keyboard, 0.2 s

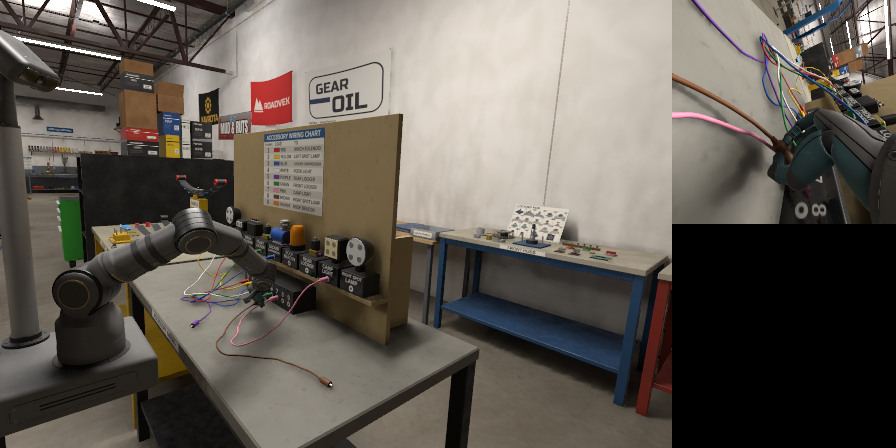R -255 473 1190, 14 91 38, -64 -21 74, 4, tips 15 26 91, 16 49 91, 5 38 52. Base. Camera 1383, 1 15 99, 100 -4 0

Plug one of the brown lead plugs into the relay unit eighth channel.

> d22 f4 w2 k3 q4 j3 x4
